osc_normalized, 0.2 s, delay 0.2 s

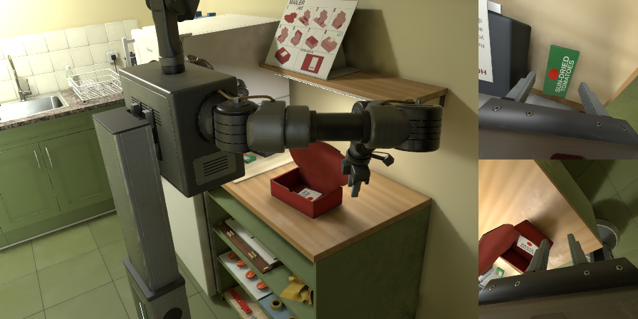R 500 -217 176, 14 25 -96, -53 -80 -28, 35. L 555 498 64, 0 -1 -100, -99 -15 0, 80. Base. Camera -369 -974 843, 47 77 -43, 83 -55 -8

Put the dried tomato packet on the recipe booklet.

[0.000, 0.000, 0.000, 0.000, 0.000, 0.000, 0.37, -0.010, 0.013, -0.123, 0.000, 0.000, 0.000, -0.46, 0.000, 0.000, 0.000]
